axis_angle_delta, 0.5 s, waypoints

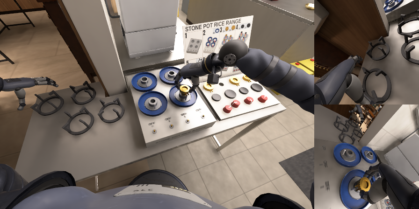R 504 -81 127, 3 0 -100, 42 91 1, 36, tips 14 21 124, 24 72 125, 7 71 125, -10 43 55, -22 42 51. L 434 587 70, 0 -1 -100, -89 45 -1, 96, tips 15 35 107, 21 -129 108, 4 -129 109, -12 -130 106, -31 -124 84. Base. Camera 122 7 526, 58 5 -82, 9 -100 0

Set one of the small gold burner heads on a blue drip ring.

right position: 0.0 0.0 -1.8; rotation: -0.86 -0.52 0.02 0.6; gripper: 2.1; thumb: 0.3 2.3 -0.6; index: -0.2 -1.2 -0.3; middle: 0.0 -1.1 -0.4; ring: 0.0 0.0 0.0; little: 0.1 0.0 0.0
left thumb: 0.0 0.0 0.0; index: 0.0 0.0 0.0; middle: 0.0 0.0 0.0; ring: 0.0 0.0 0.0; little: 0.0 0.0 0.0
base: 0.0 0.0 0.0
